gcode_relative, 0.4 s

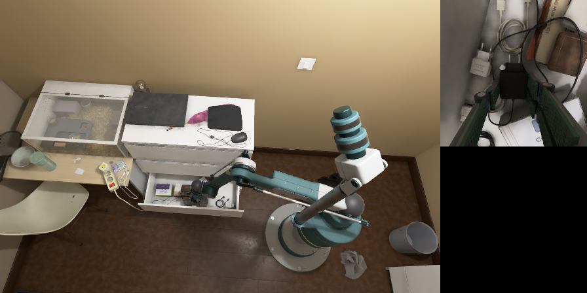R 201 875 303, -2 6 -100, 95 30 0, 55. Camera -350 680 2437, 43 2 -90, 7 -100 1

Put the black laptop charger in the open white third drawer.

G91 G1 X0.0 Y0.0 Z1.0 A0.0 B0.0 C0.0 S68.3
